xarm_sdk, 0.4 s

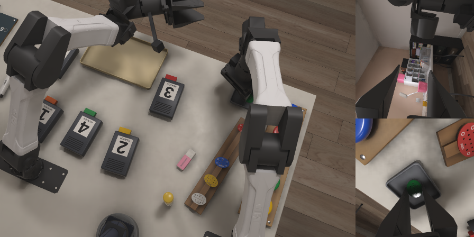R 486 -181 17, 1 7 -100, -90 43 2, 27. L 568 15 203, 48 -87 11, 13 -5 -99, 56. Camera 58 -139 881, 31 13 -94, 38 -92 0
right.set_servo_cartesian([486.2, -180.7, 16.6, 178.9, 3.8, -115.8])
right.set_gripper_position(305)
left.set_servo_cartesian([568.0, 15.0, 203.4, -83.9, 5.4, -150.2])
left.set_gripper_position(633)

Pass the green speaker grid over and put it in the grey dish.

right.set_servo_cartesian([487.6, -180.1, 23.7, 178.9, 3.8, -115.8])
right.set_gripper_position(475)
